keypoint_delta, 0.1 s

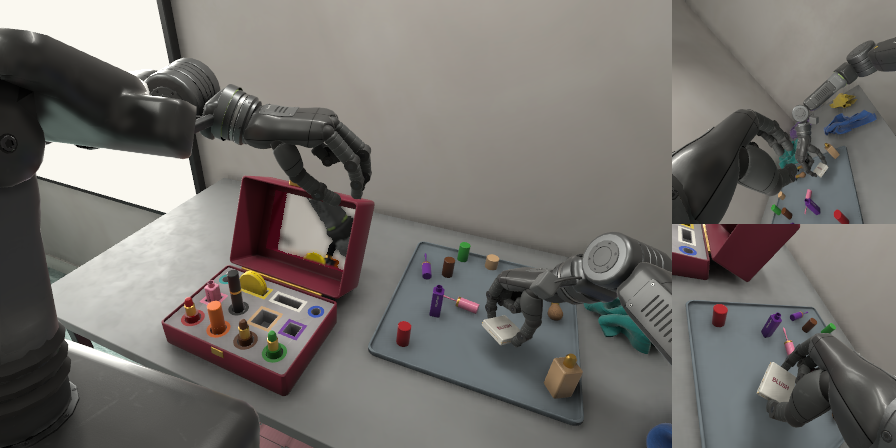R 276 497 480, -13 99 -3, -37 -2 93, 28, tips 15 16 124, 15 74 125, 7 44 66, -9 40 59, -21 40 53. L 9 234 447, 54 84 -5, -83 54 15, 18, tips 15 -32 123, 23 -64 125, 6 -65 124, -10 -40 64, -21 -39 58. Base. Camera 559, 0 53 85, 100 0 0

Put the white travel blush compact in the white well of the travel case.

R502482522454492505469491479t500512498i501487498m500500498r499501498l500501499 L498488493468512529486513529t500505501i500497501m500498501r500500502l501501502
